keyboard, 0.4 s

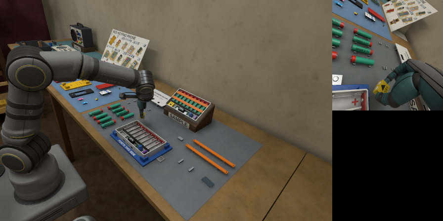R -79 448 707, -3 100 -2, -2 2 100, 12, tips 13 22 104, 13 56 105, 5 36 54. Base. Camera 508, 3 52 86, 100 -6 0

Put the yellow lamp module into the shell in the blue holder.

> a24 r6 s34 i4 q16 j2 x12 middle 0 1 -1
